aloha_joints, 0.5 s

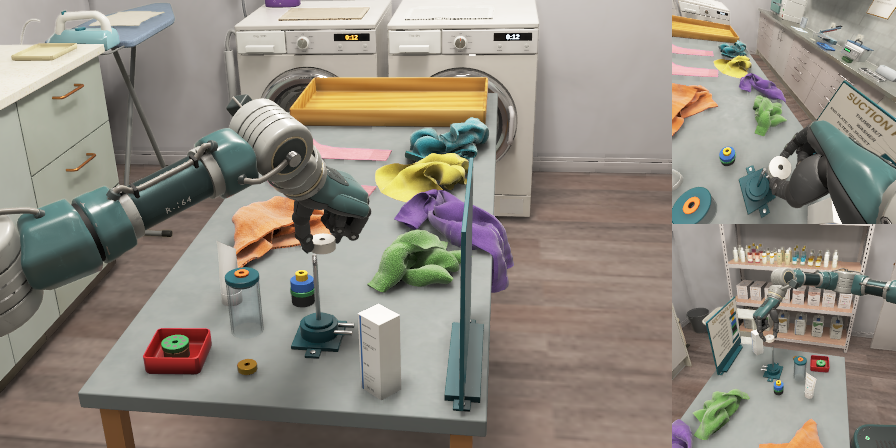R joints 83 47 -72 83 100 -64 7, 623 -119 158, -18 29 -94, 85 53 0, 15, tips 15 26 124, 15 68 125, 7 45 63, -11 43 56, -22 42 51. Torso joints 498. Base. Camera 654 -1122 629, -1 91 -41, 100 -1 -5
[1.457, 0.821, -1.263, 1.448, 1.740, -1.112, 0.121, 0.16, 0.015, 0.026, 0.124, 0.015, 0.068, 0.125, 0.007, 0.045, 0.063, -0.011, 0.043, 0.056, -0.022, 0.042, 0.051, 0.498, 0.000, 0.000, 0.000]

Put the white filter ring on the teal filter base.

[1.446, 0.825, -1.261, 1.438, 1.742, -1.111, 0.100, 0.00, 0.017, 0.043, 0.120, 0.018, 0.051, 0.121, 0.007, 0.045, 0.063, -0.011, 0.043, 0.055, -0.022, 0.042, 0.051, 0.498, 0.000, 0.000, 0.000]
